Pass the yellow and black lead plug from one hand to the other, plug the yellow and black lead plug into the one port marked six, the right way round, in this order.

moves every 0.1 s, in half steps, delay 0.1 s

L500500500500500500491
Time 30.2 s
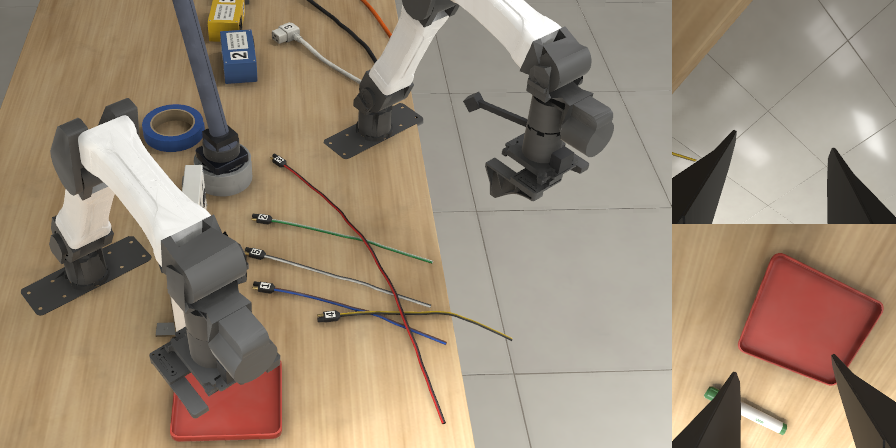C544 R463738428498600503577500564075 L577739523497600503577500563075

L489502493500496500500
L472504483500490498490
L451506467500480498500
L429508449500472496491
L418510440499466494500
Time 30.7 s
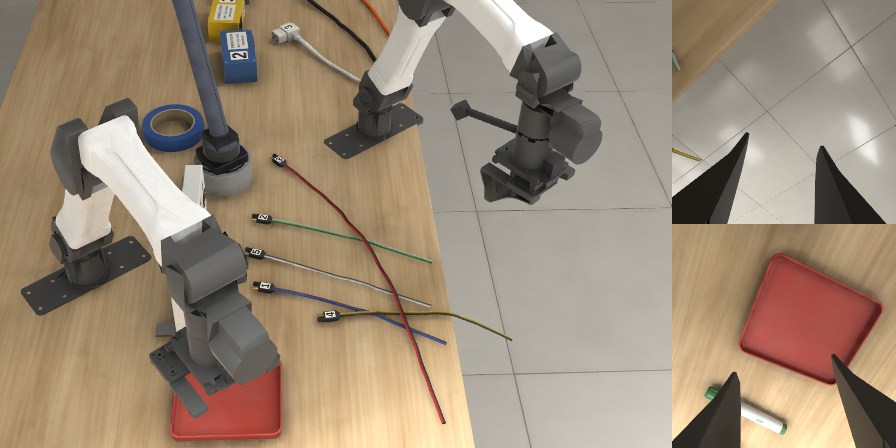C544 R463738428498600503577500564075 L569741517498600503570500572047

L410510438499464494491
L410510438499462494500
L410510438499462494500
L410510438500462496500
L409514436500464496500
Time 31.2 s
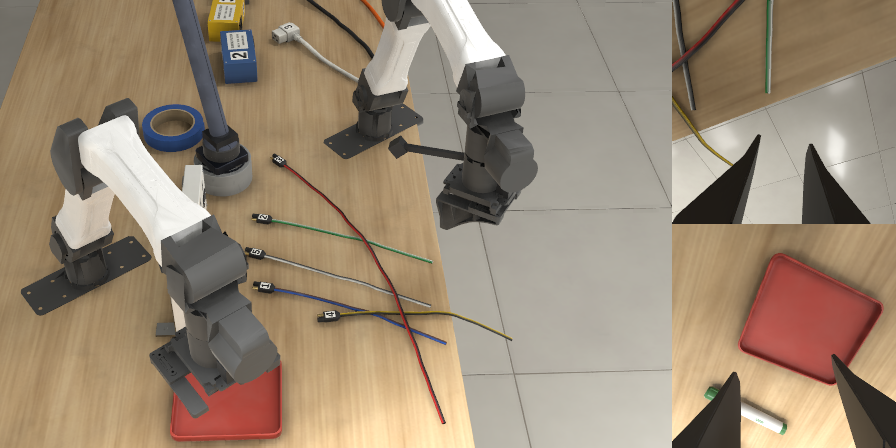C544 R463738428498600503577500564075 L545743501501600502542498591038

L411514436499464494500
L411512436499464494500
L411510434499464494500
L411510434500464496500
L412512438500464496500
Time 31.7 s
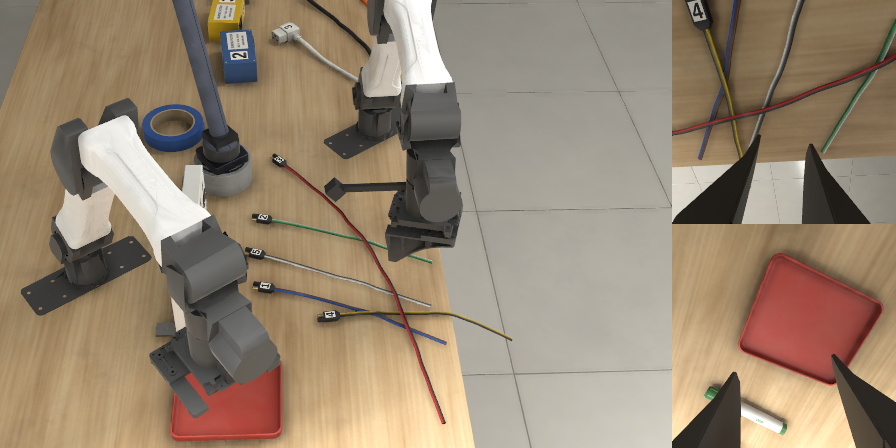C544 R463738428498600503577500564075 L526745487504600502517498599038

L412516440501464494500
L414528442501464494500
L416546444502466496500
L429554457502472496500
L448550465502480496500
